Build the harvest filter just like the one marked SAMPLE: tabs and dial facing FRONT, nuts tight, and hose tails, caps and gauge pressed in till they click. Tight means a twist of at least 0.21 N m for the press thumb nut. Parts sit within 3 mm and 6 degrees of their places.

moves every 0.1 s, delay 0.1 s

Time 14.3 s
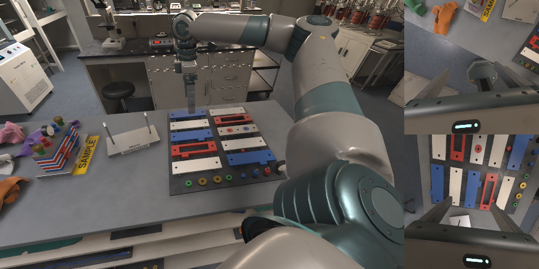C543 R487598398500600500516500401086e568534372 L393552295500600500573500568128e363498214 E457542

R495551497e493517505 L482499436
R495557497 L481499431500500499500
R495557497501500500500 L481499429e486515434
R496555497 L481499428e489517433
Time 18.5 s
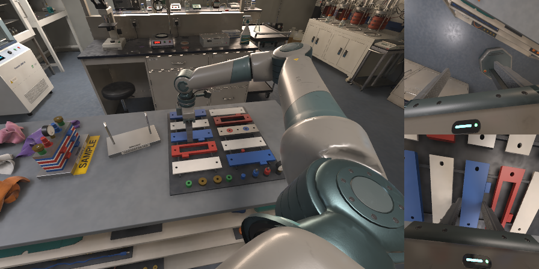C543 R485640398500600500515500401055e564549376 L373552224501600500573500568128e358521148 E457542

R500481499
R499462499500499500500e500485499
R497447499e500477498
R492436499500497500500e494474499
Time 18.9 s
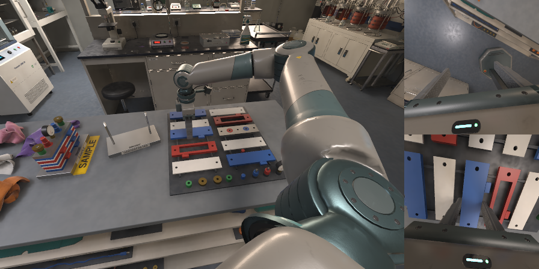C543 R484631398500600500516500401055e565545375 L373552224501600500573500568128e358521148 E457542

R485432499500496500500e486473500
R473435500500495500500e473474502
R462441501500495500500e461473503
R450452501500494499500
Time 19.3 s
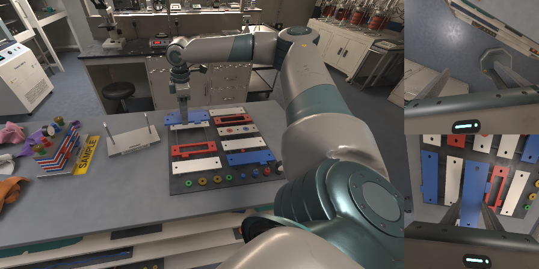C543 R477611399500600500520500402055e559537376 L373552224501600500573500568128e358521148 E457542

R441461502500494500500
R434473502500494500500
R431483502501494500500
R429492502501494500500e425495495
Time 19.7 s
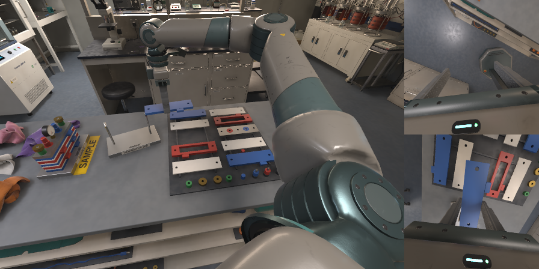C543 R458601400501600499527499404055e539531376 L373553224501600500573500568128e358521148 E457542

R429498502501495500500e422500492 L502499499
R428503502501495501500e422503488
R429507502501494501500
R432512502501493501500
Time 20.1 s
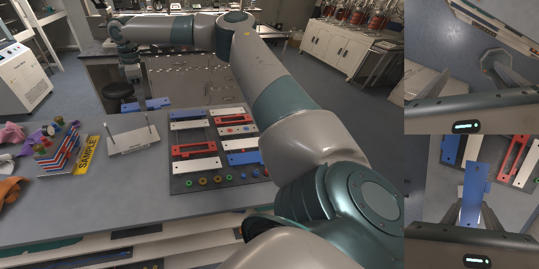C543 R435601401501600499532499405055e515531373 L373552224501600500573500568128e359521148 E457542

R437513502501493501500
R451512501501493501500
R467509501501494501500
R484505501
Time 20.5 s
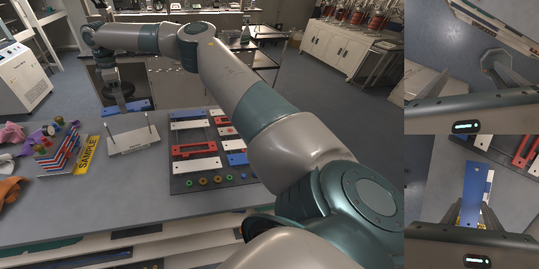C543 R417605401501600499540499408055e495536367 L373552224501600500573499568128e359521148 E457542

hold
hold
hold
hold
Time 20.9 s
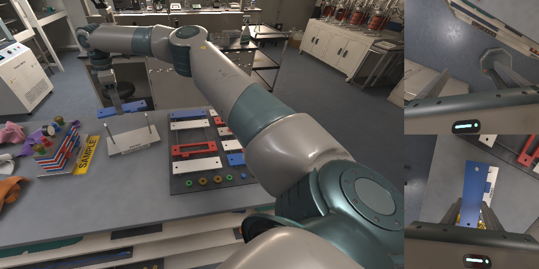C543 R415606401500600500541500409055e493537367 L373552224501600500573499568128e359521148 E457542

hold
hold
hold
R503498500
hold
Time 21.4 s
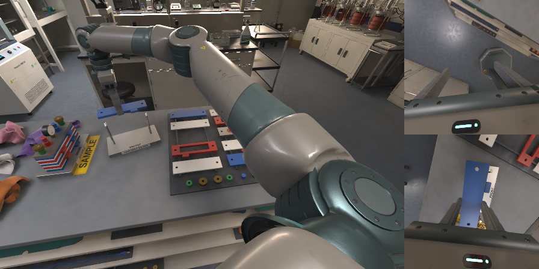C543 R415606401500600500541500409055e493537367 L373552224501600500573499568128e359521148 E457542

hold
hold
hold
R504499495
R507499490
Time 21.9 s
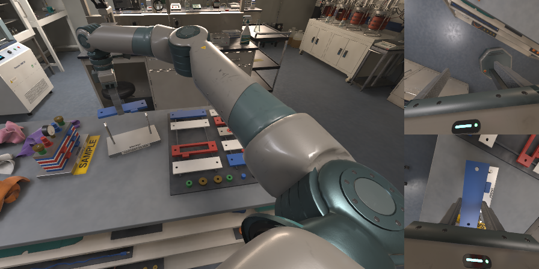C543 R415606401500600500541500409055e493537367 L373552224501600500573499568128e359521148 E457542

R510499483
R513499477500499500500e517494507
R513499477e516494506
R511500481e513496504
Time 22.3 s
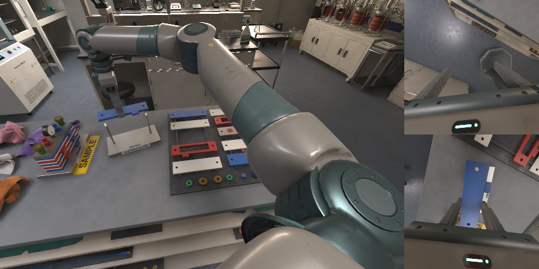C543 R418606395500600501542500409055e500535369 L373552224501600500573499568128e359521148 E457542

R508502488e506499502
R504504494
R502506498
R501506499
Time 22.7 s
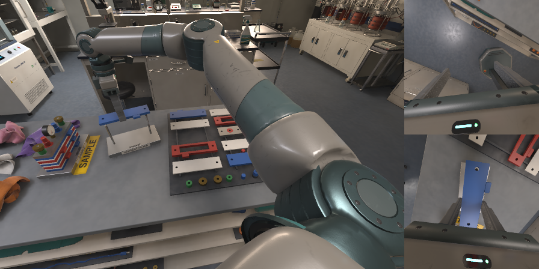C543 R419607393500600500542500409055e502535370 L373552224501600500573499568128e359521148 E457542

R502509499
R502512499
R502523499
R502536500
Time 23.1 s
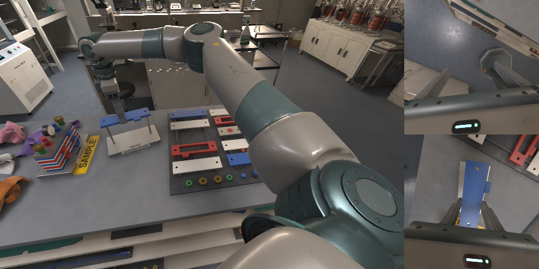C543 R419611392501600500542500409055e502537370 L373552224501600500573499568128e359521148 E457542

R502547500
R502553500e496528501
R501552500e494528500
R501548500e494527499
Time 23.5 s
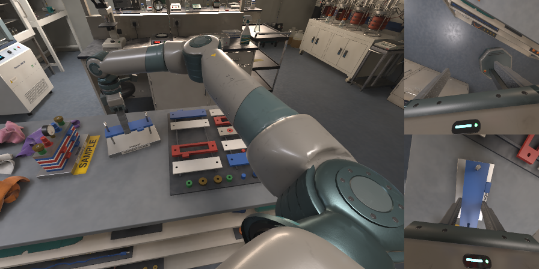C543 R420627392501600500542500409055e501545371 L373552224501600500573499568128e359521148 E457542

R501538499e494521498
R502527499e495516499 Le500499501
hold
R502505499
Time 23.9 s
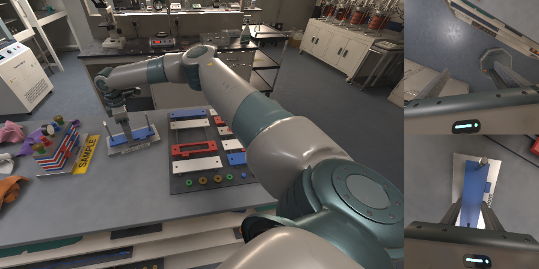C543 R420638392501600500542500409055e500550371 L373552224501600500573499568128e359521148 E457542

hold
hold
R501499500
hold
R501500500500500500510
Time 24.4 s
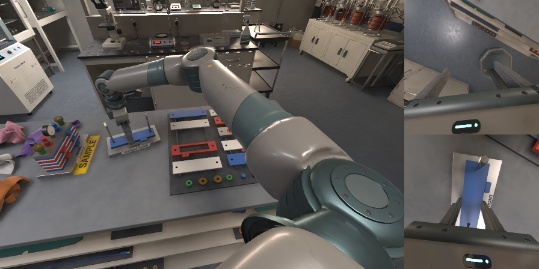C543 R420638392500600500542500409055e500551371 L373552224501600500573499568128e359521148 E457542

R501500500500500500509
hold
hold
R502494499500500500509
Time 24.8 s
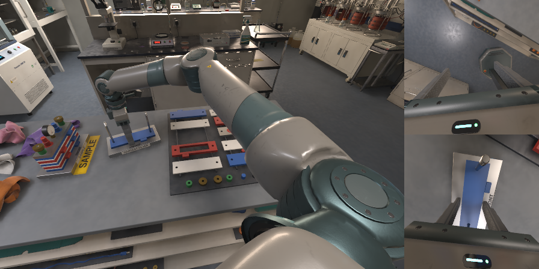C543 R419639393501600500542500409064e500551371 L373552224501600500573499568128e359521148 E457542

R502487499
R503472499500501501500
R505455498500502501500
R511442495500503500500e513468502
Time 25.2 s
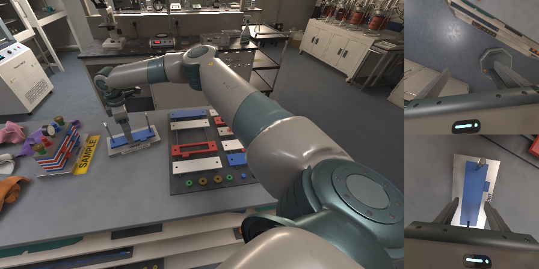C543 R420632392500600500541500409073e502548371 L373552224501600500573499568128e359521148 E457542

R519435491500504500500e520462503
R530438486500505500500
R541445481500505500500
R551457476499505500500
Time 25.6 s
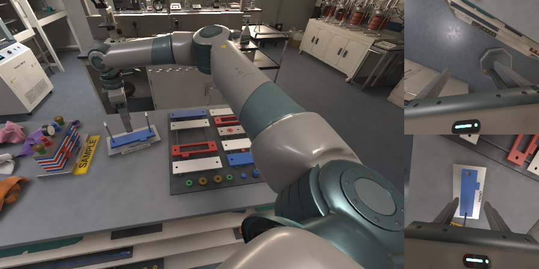C543 R427612389500600501537501407073e512535373 L373552224501600500573499568128e359521148 E457542

R559470471499505499500e557480508
R564484469499505499500e560486507
R567495467499505499500
R567504467499505499500
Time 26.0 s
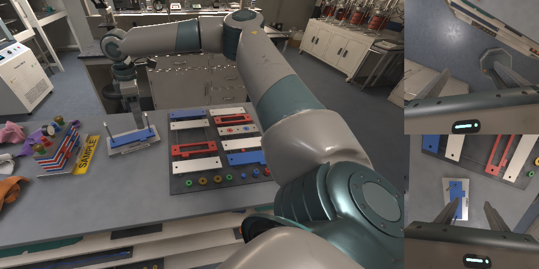C543 R446605379500600501532501405073e531530376 L373552224501600500573499568128e359521148 E457542

R567511467499505499500
R565518468499505499500e558511501
R564523468498505500500e555512498
R562528469498505500500
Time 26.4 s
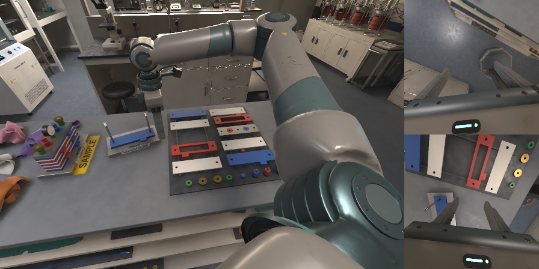C543 R466610369500600501526501404073e550532376 L373552224501600500573499568128e359521148 E457542

R561532469499506499500
R557537471499506499500
R552540473499506499500
R541539479499506500500
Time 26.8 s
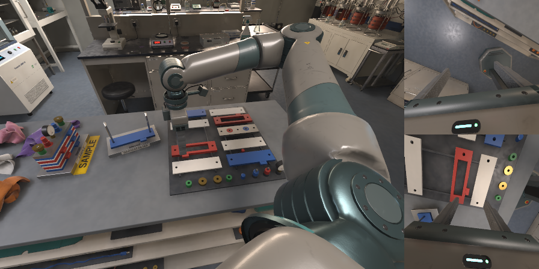C543 R484621360500600501520501402073e567539374 L373552224501600500573499568128e358521148 E457542

R529533485499505500500
R516523492
R507512496
R503505498
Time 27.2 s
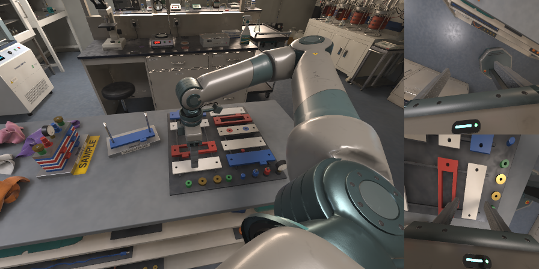C543 R491630357500600500516500401073e573544373 L373552224501600500573500568128e358521148 E457542

hold
hold
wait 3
R499499499
hold
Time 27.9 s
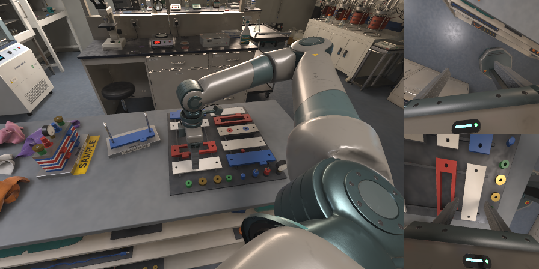C543 R492630356500600500516500401073e573545373 L373552224501600500573500568128e358521148 E457542

hold
hold
hold
R501506500500501500500
R500512500e495502502
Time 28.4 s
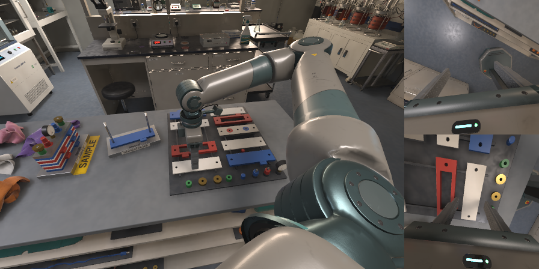C543 R491630356500600500516500401073e572545373 L373552224501600500573500568128e358521148 E457542

R500519500e492504502
R500522499
R501521499
R501518499
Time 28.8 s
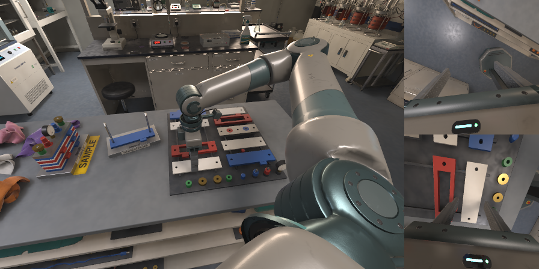C543 R491636356500600500515500401073e571546374 L373552224501600500573500568128e358521149 E457542

R501512499
hold
hold
R501500500501500500470
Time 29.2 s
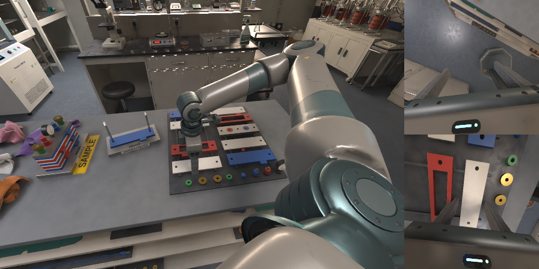C543 R491640356500600500515500401073e570547374 L373551224501600500573500568128e358521149 E457542

hold
R501499499
R501499499500500500500
hold
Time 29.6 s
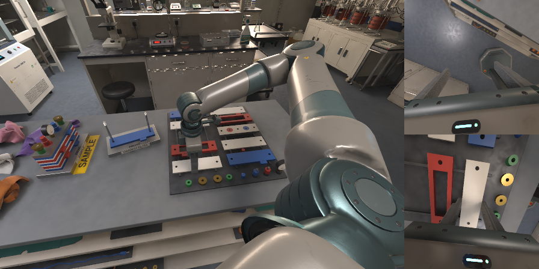C543 R491640356500600500515500401055e570547374 L373551224501600500573500568128e358521149 E457542

hold
R501491499
R500482500
R494469503500498500500
R486461507500496500500
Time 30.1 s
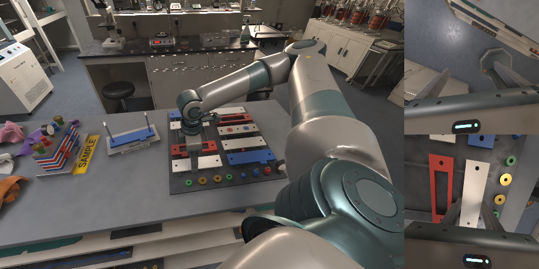C543 R491635357500600500515500401055e571545374 L373551224501600500573500568128e358521149 E457542

R472456513500494500500
R459456519500494500500e463474506
R449459524500494500500
R444462527500494500500
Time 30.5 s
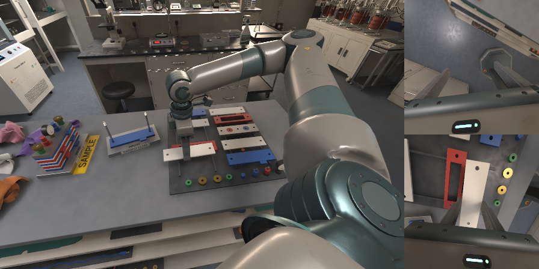C543 R480622362500600500522500402055e562539375 L373552224501600500573500568128e358521149 E457542

R441466529500495500500
R440468529501495500500
R439471530501495501500e441486501
R438474530501495501500e440485498
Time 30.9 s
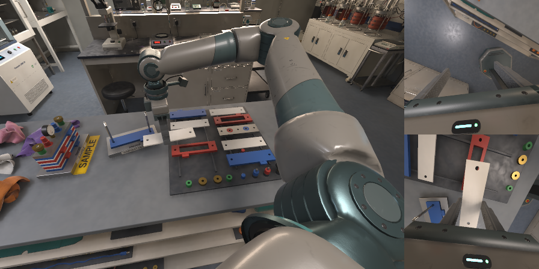C543 R461612372501600499527499404055e544533377 L373552224501600500573500568128e359521148 E457542

R437476531501495501500
R437479531501495501500
R436482531501495501500
R437485531501495501500
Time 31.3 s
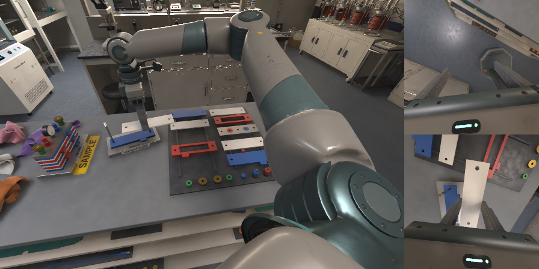C543 R440605382501600499533499406055e525531375 L373552224501600500573500568128e359521148 E457542

R440491530501494501500e432503485
R446498527501493501500
R460505520502494501500
R475509513502495501500
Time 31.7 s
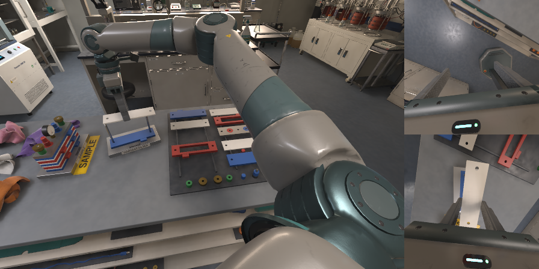C543 R422604390501600499539499408055e505532371 L373552224501600500573500568128e359521148 E457542

R489509507
hold
hold
hold
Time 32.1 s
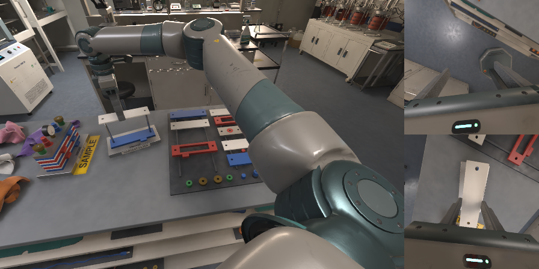C543 R419606392500600500542500409055e502534370 L373552224501600500573499568128e359521148 E457542

hold
hold
hold
R502499500
hold
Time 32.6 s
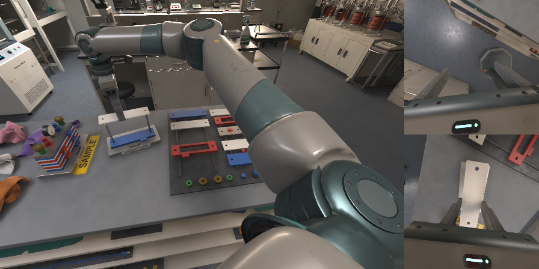C543 R419606392500600500542500409055e502534370 L373552224501600500573499568128e359521148 E457542

hold
R503501500500499500500
R503503500
R503506499
R502508499
R502512500
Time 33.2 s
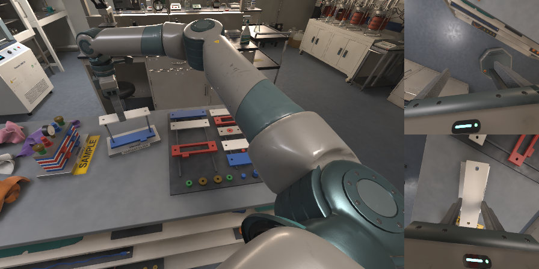C543 R419607392500600500542500409055e502535370 L373552224501600500573499568128e359521148 E457542

R502519500
R502528500
R502538500
R502546500e494524501
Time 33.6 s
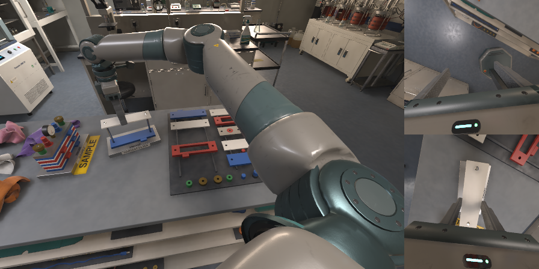C543 R419614392500600500542500409055e502539371 L373552224501600500573499568128e359521148 E457542

R502548500
R502545500
R502540500
R502531500
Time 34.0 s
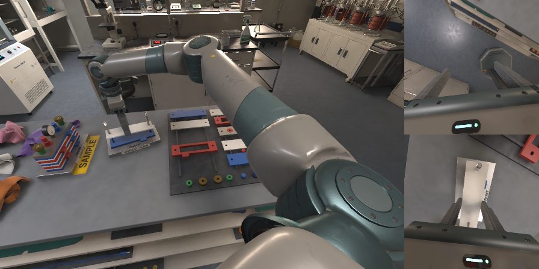C543 R419629392500600500542500409055e501547371 L373552224501600500573499568128e359521148 E457542

R502522500
hold
R502506500
hold
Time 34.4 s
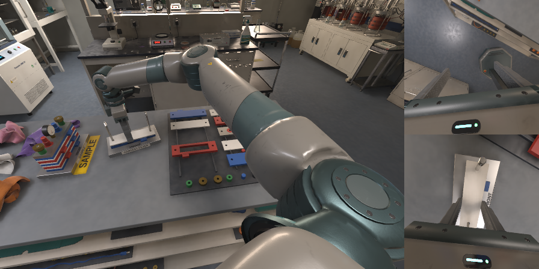C543 R419635393501600501542500409055e500550371 L373552224501600500573499568128e359521148 E457542

hold
hold
hold
R502501500499500501510
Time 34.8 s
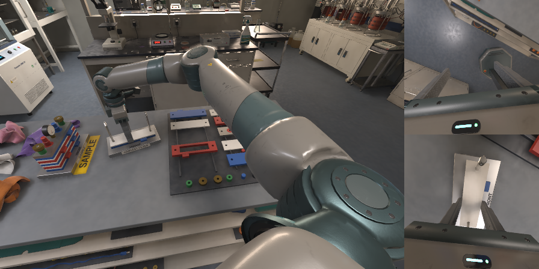C543 R419636393501600501542500409055e500550371 L373552224501600500573499568128e359521148 E457542

R502501500499500501509
hold
hold
R501493499500500500509
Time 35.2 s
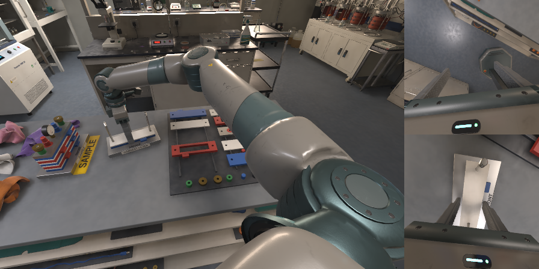C543 R420636392500600500542500409064e500550371 L373552224501600500573499568128e359521148 E457542

R501486499
R503471499500501500500e502483499
R506455498500502500500e506474500
R513441498500503500500e513467502
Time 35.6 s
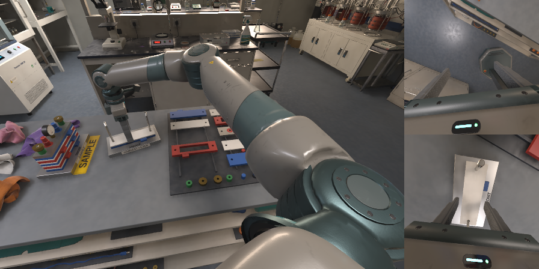C543 R420629392500600500542500409073e502546371 L373552224501600500573499568128e359521148 E457542

R523435495500504500500e523464504
R535438493500505500500e536464506
R548448490500506500500
R559462487499507500500
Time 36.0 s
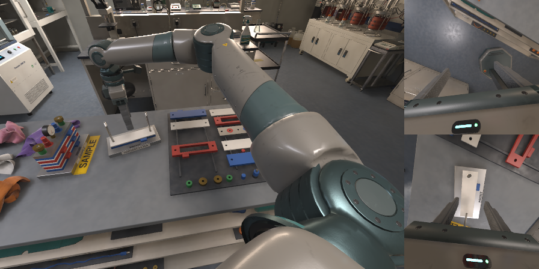C543 R429610390500600501537501407073e513534373 L373552224501600500573499568128e359521148 E457542

R567477486499507500500
R572492485499506499500
R573504484499506499500e569502506
R573514484499506499500e567506503
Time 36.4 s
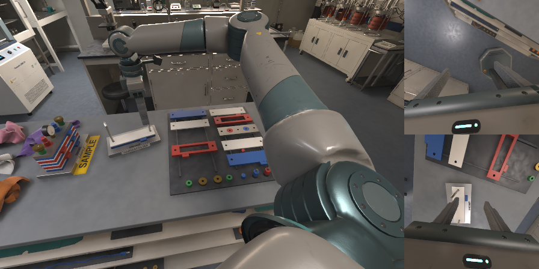C543 R450605386500600501530501405073e535531376 L373552224501600500573499568128e359521148 E457542

R571521484499506499500e567509500
R569528485499505499500
R566534485499505499500
R561539486499506500500
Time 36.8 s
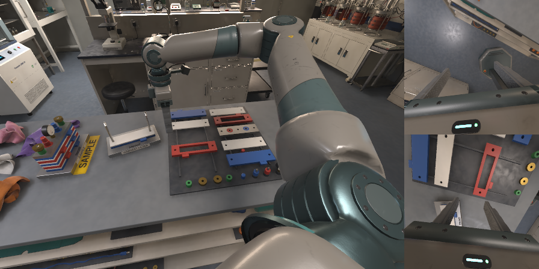C543 R471613381500600501524501403073e556535376 L373552224501600500573499568128e359521148 E457542

R555544487499507500500
R544543490499507500500
R529536493500505500500
R516525495500504499500
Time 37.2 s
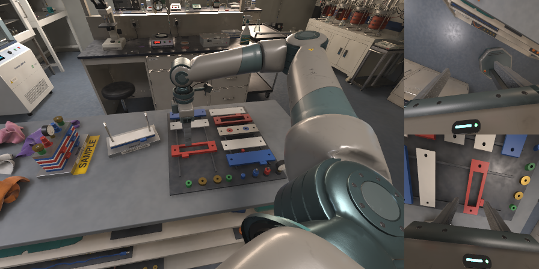C543 R486626378500600500517500401073e570543374 L373552224501600500573499568128e358521148 E457542

R507513497
R503505498
hold
hold
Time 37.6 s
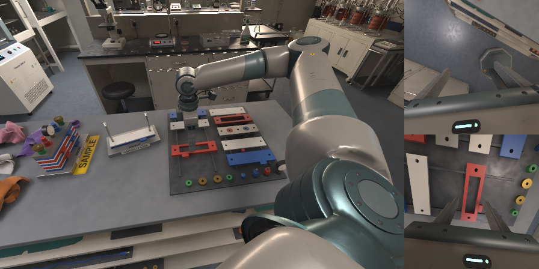C543 R488630377501600500515500401073e571544374 L373552224501600500573499568128e358521148 E457542

R501505500e497499501
R500512500e495501502
R500519499
R500522499
R501521499
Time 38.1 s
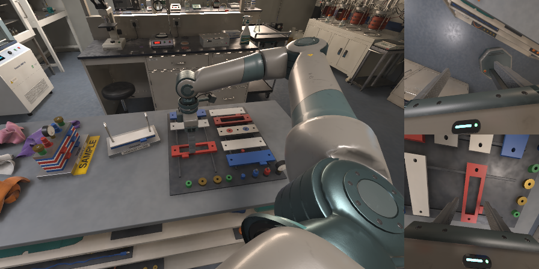C543 R488635377501600500515500401073e570546374 L373553224501600500573499568128e358521148 E457542

R500518499500500501500
R501512499
hold
hold
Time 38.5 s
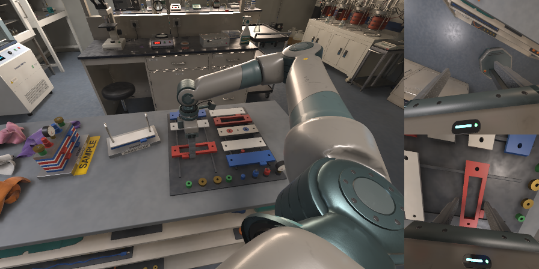C543 R488641377500600500515500401073e569549374 L373553224501600500573500568128e358521148 E457542

R501499499500500500470
hold
R500499499
hold
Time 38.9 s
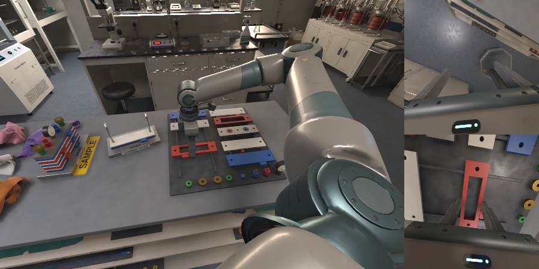C543 R488641377500600500515500401055e570549374 L373553224501600500573500568128e358521148 E457542

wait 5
R500499499
hold
hold
R500492499
R500483500
R498466500500498500500
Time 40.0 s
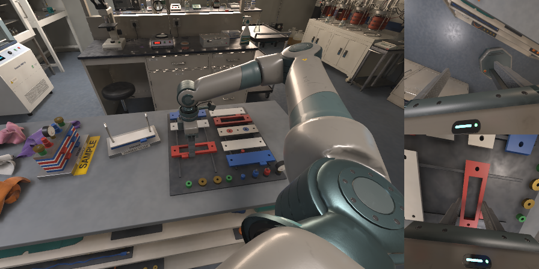C543 R488639377500600500515500401055e569548374 L373553224501600500573500568128e358521148 E457542

R493453501500497500500e497480499
R484444502500496500500e487476501
R473442505500495500500e475474503
R462446507500494500500e463474505
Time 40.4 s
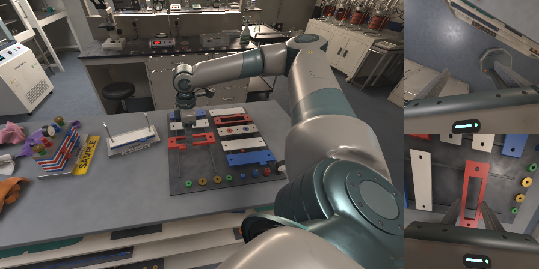C543 R483623378500600500519500402055e567541374 L373553224501600500573500568128e358521148 E457542

R453453510500494500500e452476506
R446461511500494500500e446477505
R442468512501495500500
R438474512501495500500
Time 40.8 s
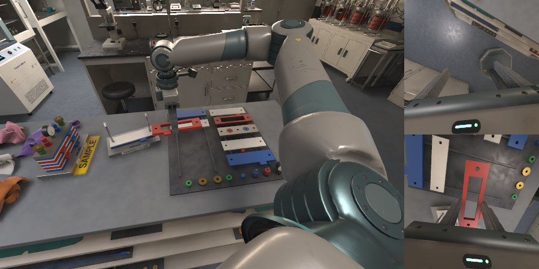C543 R468610382500600499526499403055e552533376 L373552224501600500573500568128e358521148 E457542

R436478512501495500500
R435484513501495501500
R435488513501495501500e432497495
R434492513501494501500e431498491
